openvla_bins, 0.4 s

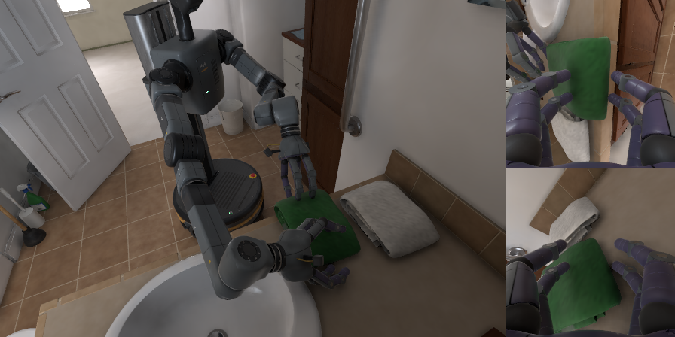R 205 202 667, 85 7 52, 3 98 -17, 79, tips 22 -49 176, 22 49 176, -22 49 176, -22 -50 176. L 145 77 828, 15 99 -4, -16 6 98, 66, tips 22 43 176, 22 -43 176, -22 -43 176, -22 43 176. Camera 675, -9 -73 -68

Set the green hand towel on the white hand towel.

126 121 132 127 123 126 135 128 128 128 128 128 128 128 128 128 128 128 128 131 132 119 128 128 128 112 128 128 128 128 128 128 128 128 128 128 128 128
